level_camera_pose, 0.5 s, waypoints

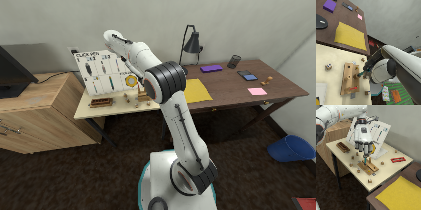R -80 470 544, 2 100 -4, 95 -4 -31, 3, tips 21 54 176, 34 75 178, 9 81 178, -14 61 79, -31 59 72. Base. Camera 605, 0 78 62, 100 0 0
R480618386502600496595496469003t500500500i500500500m500500500r500500500l500500500 B500500500

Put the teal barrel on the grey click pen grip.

R480618385505600498590497543022t500493500i499514499m500508499r500496511l501496509
